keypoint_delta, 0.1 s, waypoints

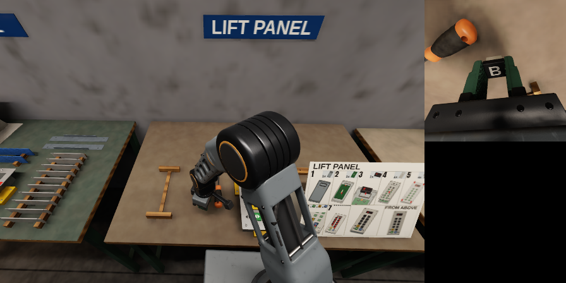R -29 694 339, -1 100 1, -37 0 -93, 29. Base. Camera 758, 0 72 70, 100 0 0

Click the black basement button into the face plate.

R628483498472499472533499528 B500500500
